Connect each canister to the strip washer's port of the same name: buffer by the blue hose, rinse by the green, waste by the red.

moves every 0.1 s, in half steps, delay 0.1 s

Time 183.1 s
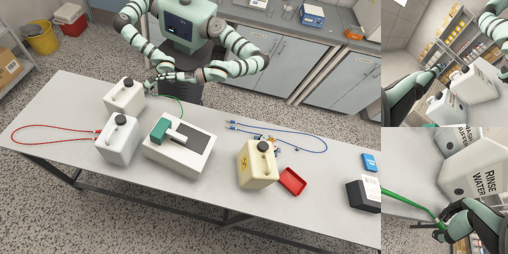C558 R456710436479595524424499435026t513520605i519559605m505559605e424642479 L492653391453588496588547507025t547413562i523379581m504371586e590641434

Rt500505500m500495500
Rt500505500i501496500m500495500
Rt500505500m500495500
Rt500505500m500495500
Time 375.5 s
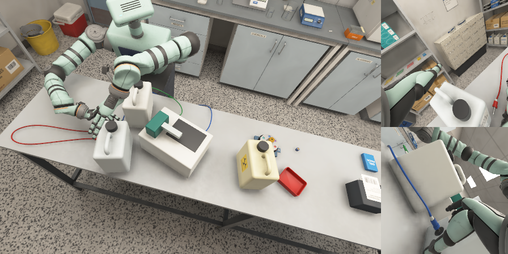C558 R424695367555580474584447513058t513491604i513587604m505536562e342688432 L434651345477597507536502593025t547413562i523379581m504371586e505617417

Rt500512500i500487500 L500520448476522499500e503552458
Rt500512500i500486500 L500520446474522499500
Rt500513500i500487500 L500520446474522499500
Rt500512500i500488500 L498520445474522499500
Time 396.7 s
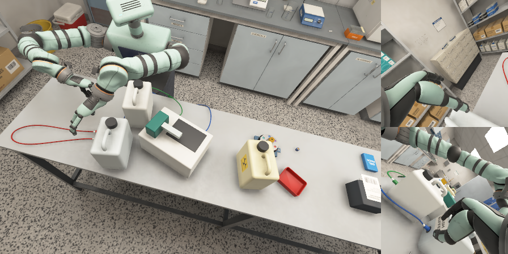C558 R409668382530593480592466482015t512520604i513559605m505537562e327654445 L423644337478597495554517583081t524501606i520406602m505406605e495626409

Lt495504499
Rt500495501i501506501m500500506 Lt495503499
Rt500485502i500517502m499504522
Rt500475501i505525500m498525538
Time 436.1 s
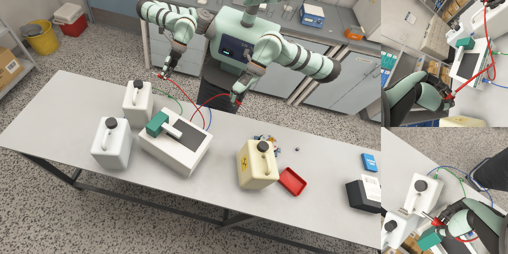C558 R481643397456536418510593536010t513528605i520550606m505551604e456620478 L551632360520597489577491563010t513473605i521451606m506450605e631609387

R542506503510484501500 L526504499
R562508505516478504500 L534506498500502498500
R572512504518474504500 L538506498502502498500
R576514501518472502500t503515495m499496499 L545508497
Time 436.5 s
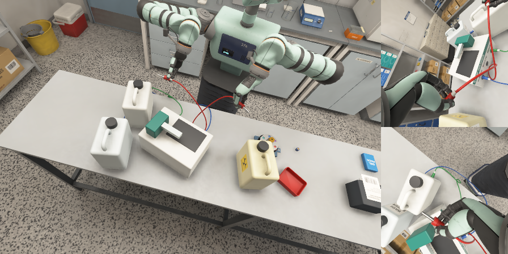C558 R489645397465542416504590543010t512528605i520550605m506552604e458619474 L556633359520597489577491563010t513473605i521451606m506450605e636610387

R576514501520472502500t503514495 L551512496502502498500
R578514503520470504500 L553512496
R576516503520470502500 L553512496502502498500
R570516500520470502500t503515495 L555512496502502498500
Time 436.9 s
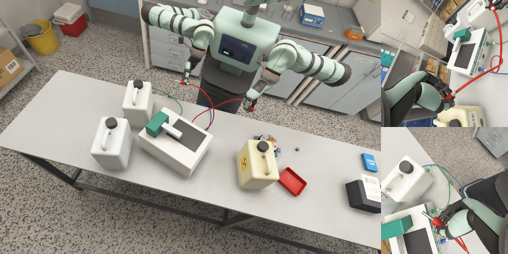C558 R506649397482553417491583555010t512528605i520550605m505552605e464617464 L566636358521597490578490562010t513473605i521451606m506450605e646612387

R563522499520470502500t503514496 L555512496500502498500
R547532495520470502500 L553512496500502498500
R529542493518470502500 L549512496502502498500
R511550491518470502500 L543510495502502496500
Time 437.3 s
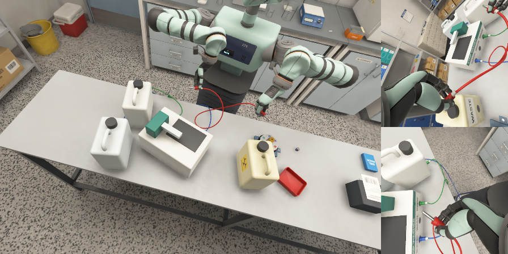C558 R521656396499566425476573564010t513528605i520550605m505552605e471618455 L578640357522597490579488560010t513473605i521451606m506450605e657615390

R501554488518470504500 L538506498
R497556488518470504500 L530504499
R499558488520472502500 L524504501502502500500
R500558486520472502500 L516502502
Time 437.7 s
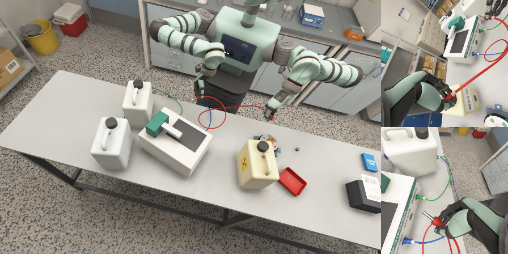C558 R523668393513576436459562566010t513528605i520550605m505552605e473628450 L587642355523597491579487559010t513473605i521451606m506450605e664617393

R500556486518470504500 L510500501500500498500
R499556488518472504500t502515495
R499556488516474502500t502514495
R497554488514478502500t502515495e518554486
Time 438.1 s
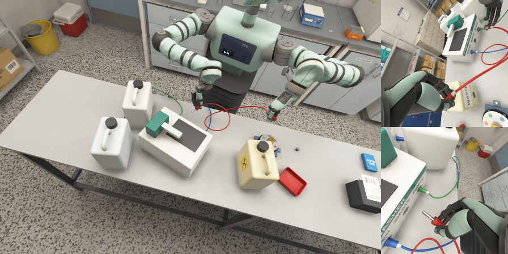C558 R523682390524585453443551564010t513528605i520550605m505552605e476638446 L590643355523597492580486559010t513473605i521451606m506450605e666617394

R495550487512482503500t503517494i498490497m500495498 Lt503486495i498509497
R493544487508486503500t503519493i498489496m500494497
R489536489504492500500i498488496m500493497
R489524491502496500500
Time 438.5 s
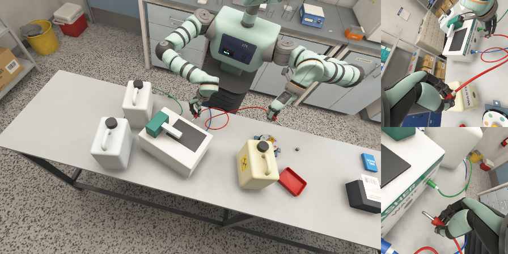C558 R523695387528590466433544560010t513529605i520551605m506552605e480648443 L590643355524597492580486559010t513473605i521451606m506450605e666617394

R491514491t502514496i498491497m500496499
R495506493
R496500498498498500500
hold
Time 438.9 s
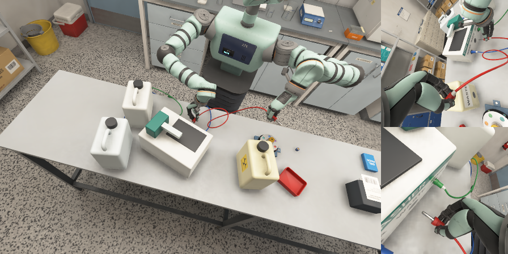C558 R521699385529590468432543559010t512528605i519550605m506552605e481652443 L590643355524597492580486559010t514473604i521451606m506450605e666617394

hold
hold
hold
hold
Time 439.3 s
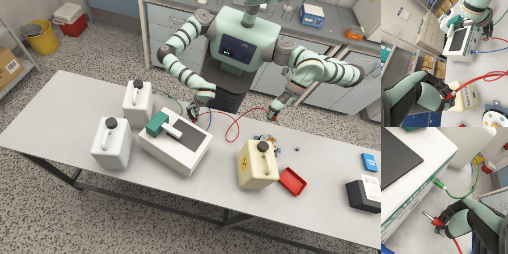C558 R521699384529590467431543558010t512528605i519550605m506552605e481652443 L590643355524597492580486559010t514473604i521451606m506450605e666617394

R498496502 L498496504
R496496502
L498496504
hold
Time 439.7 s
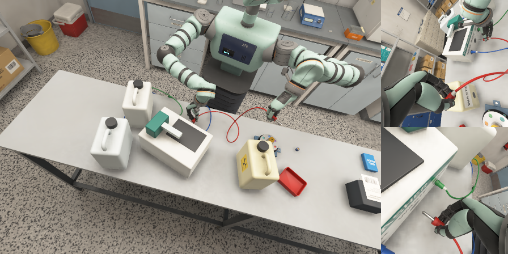C558 R520699384529590467431543558010t512528605i519550605m506552605e481652443 L590643355524597492580486559010t514473604i521451606m506450605e666617394

hold
R496500500
R491502493
R489502491500498502500
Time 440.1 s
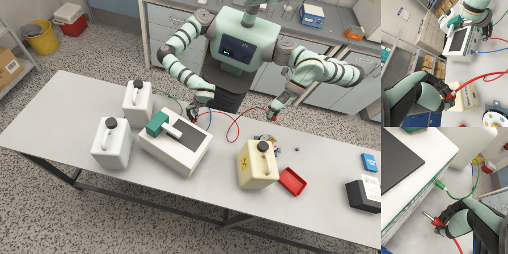C558 R520699383529590467431543558010t512528605i519550605m506552605e481653443 L590643355524597492580486559010t514473604i521451606m506450605e665617394

R489500493
R493498495
R496498498
Lt501486495
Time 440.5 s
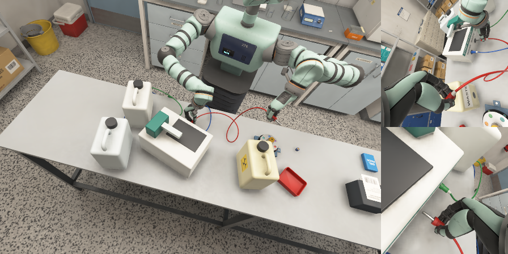C558 R518700381528590468430543558010t512528605i519550605m506552605e481653442 L590643355524597492580486559010t514473604i521451606m506450605e665617394

hold
hold
R498496502
R496494500
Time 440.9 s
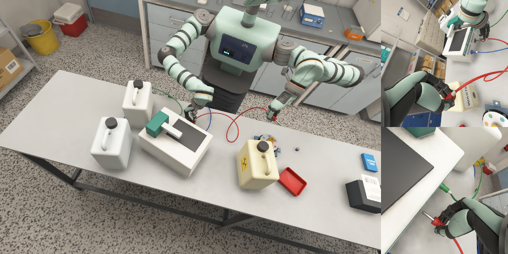C558 R518700381528590468430543558010t512528605i519550605m506552605e482654442 L590643355524597492580486559010t513473604i521451606m506450605e665617394

R496494498
R496496498
R496496498
R496496498
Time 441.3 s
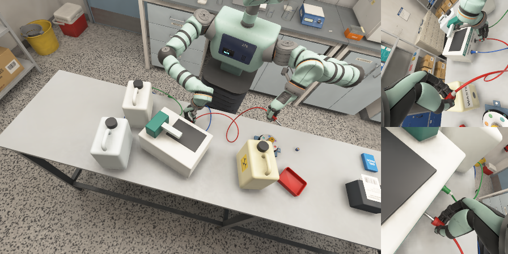C558 R517700380528590468430543558010t512528605i519550605m506552605e482653442 L590643355524597492580486559010t513473604i521451606m506450605e665617394

R496496498
R496496498
R494496499
R492496499
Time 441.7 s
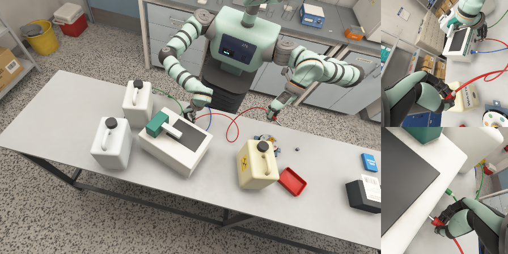C558 R516700379528590468430543558010t512528605i519550605m506552605e483653442 L590643355524597492580486559010t513473604i521451606m506450605e665617394

R494498499
R496500498
R498498496
R498494496
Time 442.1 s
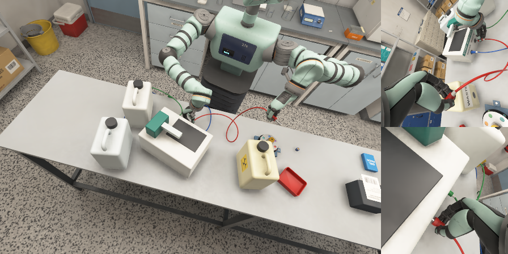C558 R516700378529590468430543558010t511528605i519550605m506552605e483654442 L590643355524597492580486559010t513473604i521451606m506450605e665617394

R496494496t505516494i499491497m499494497
R492494497t505518493i499490496
R492496497t505520493i499489496m499493497
R493498495
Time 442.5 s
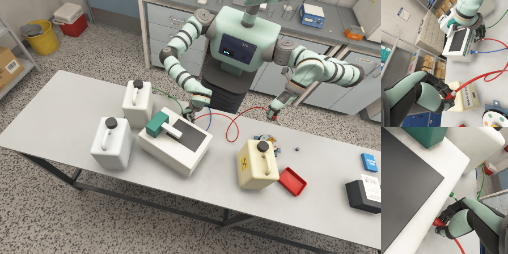C558 R515699377529590468430543558010t511529605i519551605m506552605e484654441 L590643355524597492580486559010t513473604i521451606m506450605e665617394

R493498495
Rt506519493
hold
R498498502
hold
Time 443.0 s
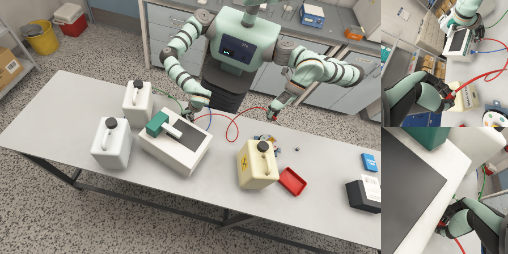C558 R514699376529590468430543558010t511529605i519550605m505552605e484654441 L590643355524597492580486559010t513473604i521451606m506450605e665617394

Rt503510497i499494498m500496498
R500496502t499500500i499500500m500499500
R499492506500502500500t500499500i500501500m500501500
R497484510t500499500i500502500m500502500
R498476514498506500500t500501500i501500500m500501500
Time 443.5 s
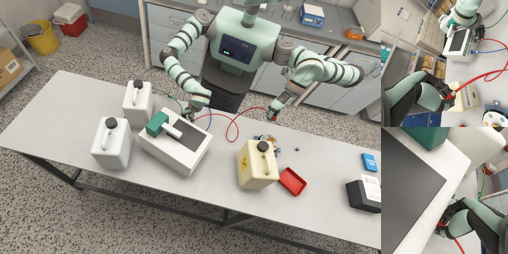C558 R514699376528590467431543558013t511527605i519552606m506552605e484653441 L590643355524597492580486559010t513473604i521451606m506450605e665617394

R502470516496514498500t500499500i500501500m500501500
R506468517493524495500t501494499i500505500m500505500
R510472517491532493500t501489499i500510499m500511500
R512474516491534493500t501496500i500504500m500505501
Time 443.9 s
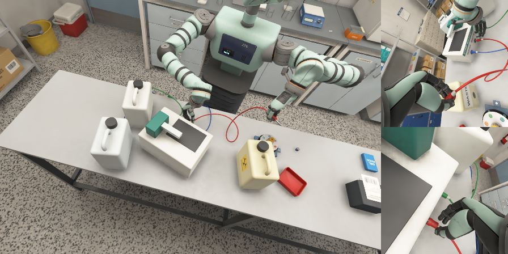C558 R515694379526589461438546564015t511526605i519553606m506555605e481649442 L590643355524597492580486559010t513473604i521451606m506450605e666617394

R513474514491536493500t501494500i500506500m500507500
R511480511494528495500t501491500i500509500m500509500
R503490508498512498500t501486500i500514500m500514500
Rm500510500
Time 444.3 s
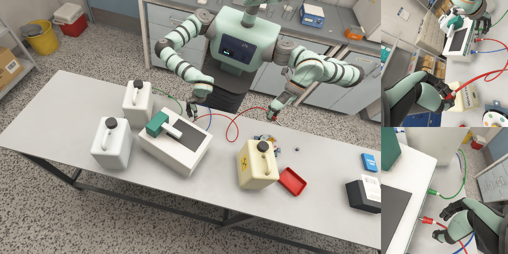C558 R517689381518585450458553574033t512517605i520562605m506565605e478645444 L590643355524597492580486559010t513473604i521451606m506450605e665617394

R500498502m500504500
hold
Ri500501500m500498500
R500496504t500496500i499505500m499489497
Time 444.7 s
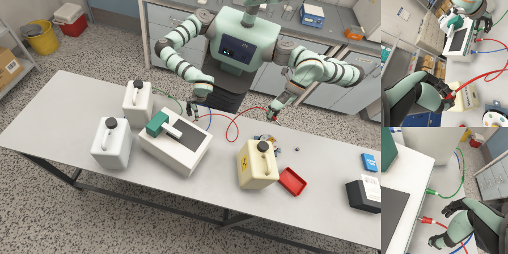C558 R518689381518585450459553574054t513506605i520573605m506574605e478645444 L590643355524597492580486559010t513473604i521451606m506450605e665617394

Rt500490500i496511500m498472484
Rt500486499i494514499m499468469
Rt500487498i495511498m501476465
hold
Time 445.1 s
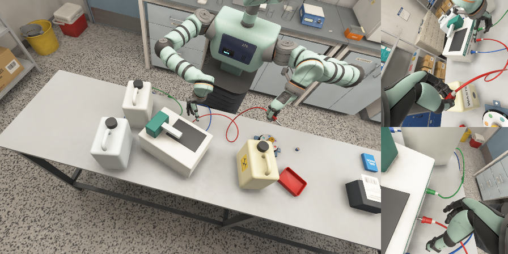C558 R518689381518585450458553574056t513497605i516584605m504547590e478644444 L590643355524597492580486559010t513473604i521451606m506450605e665617394

hold
Rm500499494
Rm500500496
R500496504498502500500t500508501i499492501
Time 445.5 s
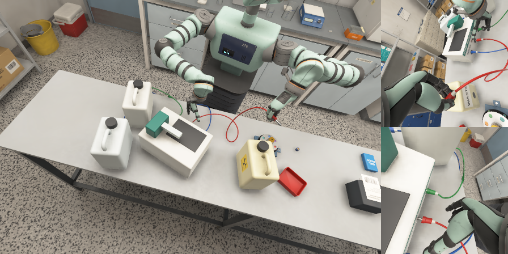C558 R518689381518585450458553574061t513490603i513589604m505537565e478644444 L590643355524597492580486559010t513473604i521451606m506450605e665617394

R503492508496510498500t500514502i499486502
R505490513494520495500t500516501i500484501
R506486517493528493500t500513500i500487500
R508484517493534493500t500511500i500489500
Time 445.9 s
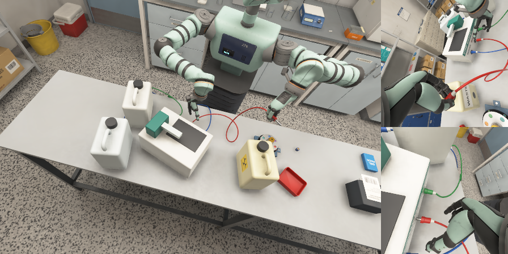C558 R518688382516583446465555576043t513501605i513576606m505537563e477644445 L590643355524597492580486559010t513473604i521451606m506450605e665617394

R510486517493534491500t500512500i500488500
R510488515493534491500t500512500i500488500
R507490513493534491500t500510500i500492500
R505492511493534489500t500508500i500495500
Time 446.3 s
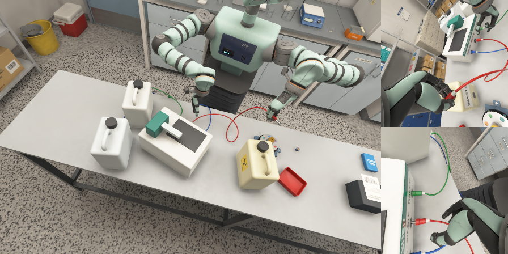C558 R520685385505579439489561578021t513515605i513562605m505537563e475641446 L590643355524597492580486559010t513473604i521451606m506450605e665617394

R505494511495534489500t500503500i500497500
R505496509495534489500t500500499
R503496506495534489500t500509497i501489497m500500499
R503496506495534489500t500502500i500499500m500500499
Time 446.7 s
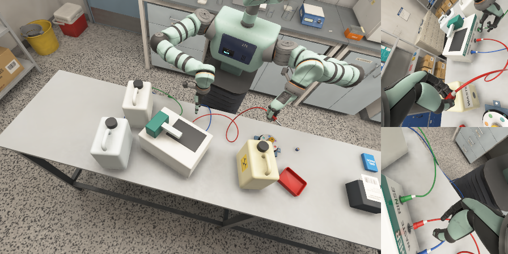C558 R521684386494576435515565575012t513521604i513557605m505537563e473641448 L590643355524597492580486559010t513473604i521451606m506450605e665617394

R503496506495534487500t500508499i501492498m500500499e493510505
R502498504495534487500t501515495i502486494m500500497
R500498504495534487500t500497501i500504501m500500501
R502496504497534488500i499509503
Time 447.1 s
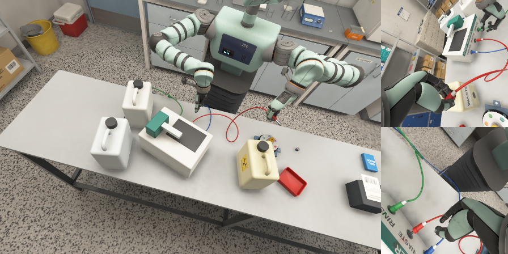C558 R521684387484575436539565565000t513530603i514546603m505537561e471642449 L590643355524597492580486559010t513473604i521451606m506450605e665617394

R502496502498532486500m500500502
R500496502498532486500
R498498502498532486500
R498498500498532486500
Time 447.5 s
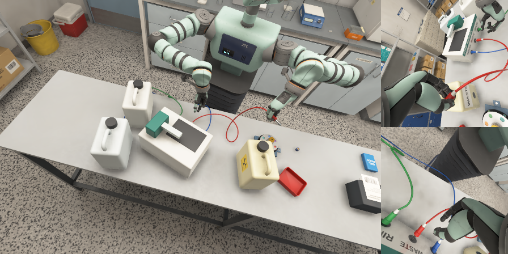C558 R522684387475576439561561551009t513524604i513555606m505537562e470642451 L590643355524597492580486559010t513473604i521451606m506450605e665617394

R500498500498532484500
R498498500500534484500
R496500500500532484500
R496500498500530484500
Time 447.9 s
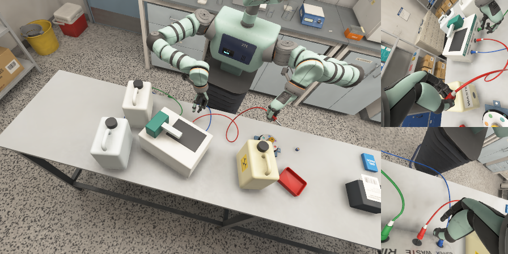C558 R521684387469578446579553532010t513523605i513555606m505537562e468643453 L590643355524597492580486559010t513473604i521451606m506450605e665617394

R498500498500532482500
R496502496500532482500
R496504496500530482500
R494506495500530480500
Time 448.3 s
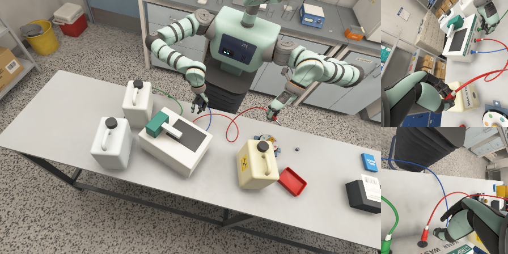C558 R520685386468583454590541511010t513523605i513555606m505537562e466645455 L590643355524597492580486559010t513473604i521451606m506450605e665617394

R493506493500530480500
R493506491500530480500
R493508493502530480500
R493508493502530480500 Lt503486496
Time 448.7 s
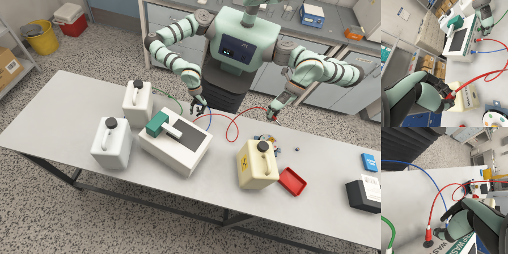C558 R519687384471588462596527489010t513523605i513555606m505537562e464648457 L590643355524597492580486559010t513473604i521451606m506450605e665617394

R493510491503528478500
R491514491503526478500
R491514491503528478500
R491512491503526478500
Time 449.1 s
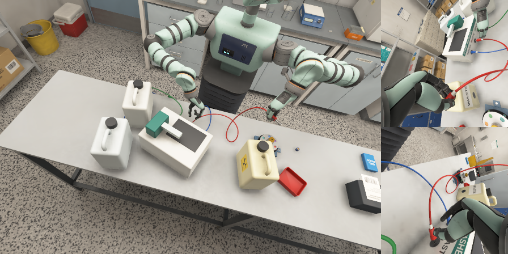C558 R518691382478593470594512469010t513523605i513555606m505537562e463652459 L590643355524597492580486559010t514473605i521451606m506450605e665617394

R493510493502518484500
R496504498501512490500
R498500502
hold
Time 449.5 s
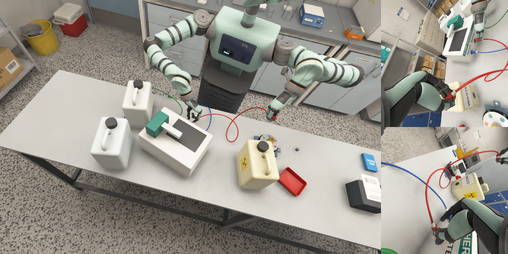C558 R517693380486596475589501454010t513523605i513555606m505537562e462655461 L589643355524597492580486559010t514473605i521451606m506450605e665617394

hold
R502498502
R502506502498500500500
R500512500
R500514500
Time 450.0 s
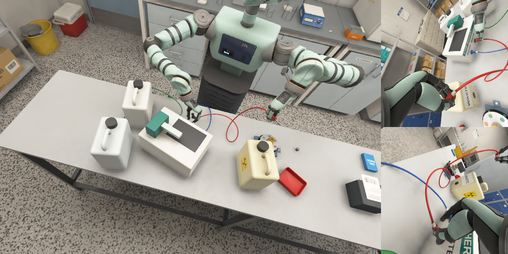C558 R517694380487596474589500454010t513523605i513555606m505537562e462656461 L590643355524597492580486559010t514473605i521451606m506450605e665617394

R500516502
R500514502
R500510502
R500504502
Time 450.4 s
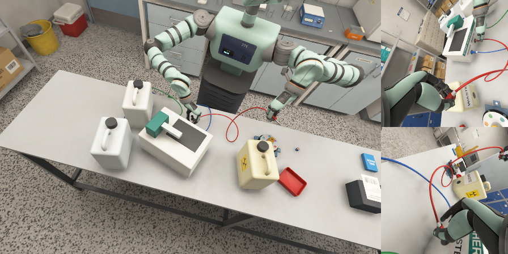C558 R517698379487596474589500454010t513523605i513555606m505537562e463658461 L590643355524597492580486559010t514473605i521451606m506450605e665617394

R500502502
hold
hold
Lt501486496
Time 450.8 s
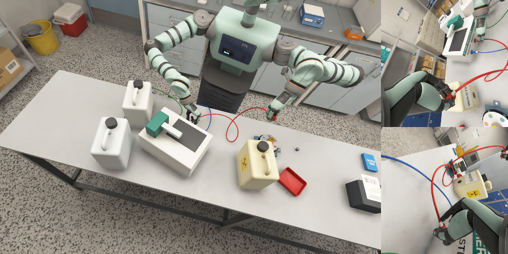C558 R517700379487596474589500454010t513523605i513555606m505537562e463659461 L590643355524597492580486559010t514473605i521451606m506450605e665617394

hold
hold
Rt500504499i500496499
Rt500510497i501490497m500500498
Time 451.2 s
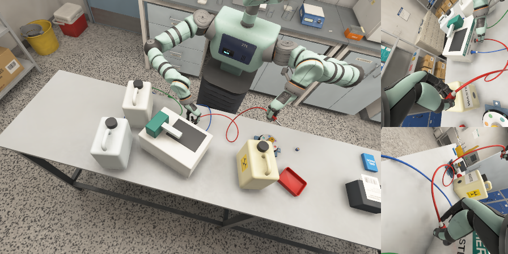C558 R517700379487596474589500454010t513523605i513555606m505537562e463659461 L590643355524597492580486559010t513473605i521451606m506450605e665617394

Rt500505500i500494500m499500500
Rm500500501
Rt500500502i500504501m500500501
Rt500503501
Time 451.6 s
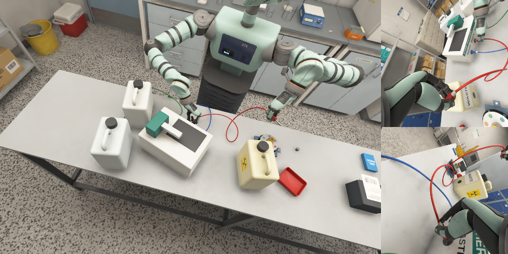C558 R517700379487596474589500454002t513529604i513549606m505537562e463659461 L590643355524597492580486559010t513473605i521451606m506450605e665617394

Rt500505500i500504500
Rt500506500
Rt500506500i500499500
Rt501513495i502486496m500500499
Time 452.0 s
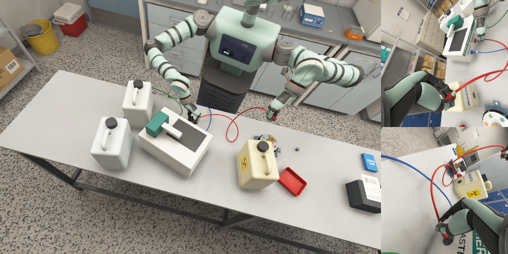C558 R516700379487596474589500454000t513533605i513553606m505537563e463659461 L590643355524597492580486559010t513473605i521451606m506450605e665617394

Rt502525488i504474489m500500497
Rt502525487i504474488
Rt501517492i502482493m500500497
Rt501515493i502485494m500500497
Rt501515494
Rm500500497
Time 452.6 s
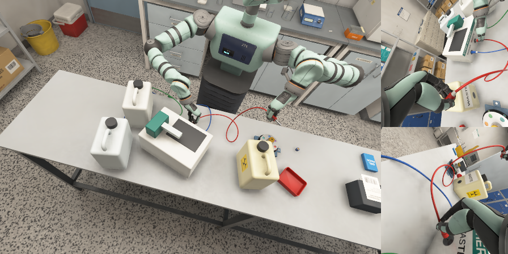C558 R517700379487596474589500454000t513535604i513550605m505537558e463659461 L590643355524597492580486559010t513473605i521451606m506450605e665617394

hold
R498498502498494500500t501518492i503483493m500500498
R498498500498484500500i503482493m500500498
R496498498500476500500m500500498
R494498495500476500500t500518492m500500498
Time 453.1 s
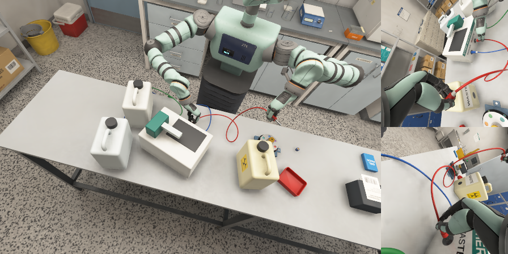C558 R516699379488595473591500459000t515535604i517550606m505537555e463660461 L590643355524597492580486559010t513473605i521451606m506450605e665617394

R495498493500480500500t499522490i498478490m500501498
R493500491500482500500t498526487i497475487
R491500489500486500500t498528484i500471484
R487500486500490502500t498530482i505468481
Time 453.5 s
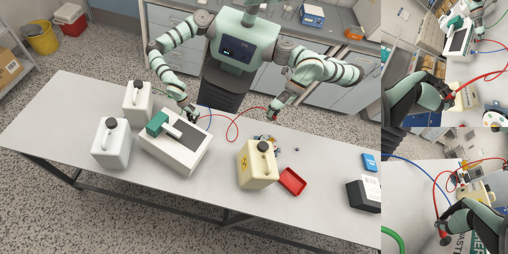C558 R516699378493596471597499475000t519537604i514550606m505538553e465661459 L590643356524597491580486559010t513473605i521451606m506450605e665617394

R486502482500492502500t499532479i507465478
R484502480t499533477i507464476
R482502478498500500500
R480504478498500502500
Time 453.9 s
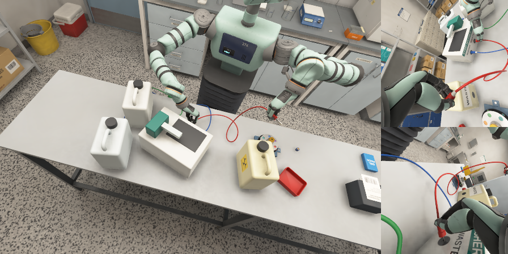C558 R515699377495596472598500482000t521538603i514550606m505538553e467661457 L590643356523597491580486559010t513473605i521451606m506450605e665618393

R484506480t497529480i507466478
Rt496525485i505470483
R493508491500506500500t495520489i504474487m500500501
R502508504500510500500t494516492i503479490m500499502
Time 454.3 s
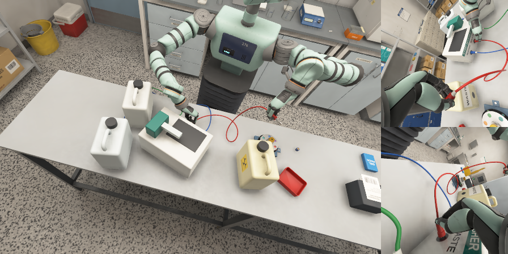C558 R514699376495596471599500483000t522541602i514549605m505538553e467661457 L590642356524597491580486559010t513473605i521451606m506450605e665618393

R505508511t493512495i502484493
R503508508500504502500t494507497i502489496m500499503
Rt494503499i501495498m500500503
hold
